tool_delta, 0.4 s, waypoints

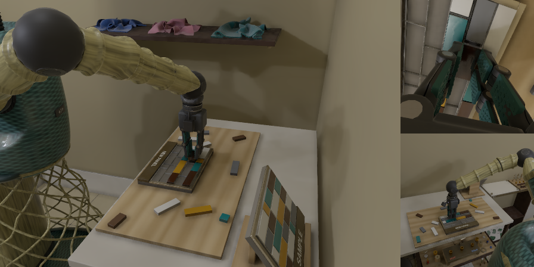R -33 554 951, -1 100 0, 96 1 -30, 22. Base. Camera 617, -1 46 89, 100 2 0

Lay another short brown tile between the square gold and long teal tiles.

R501501505500500499495 B500500500
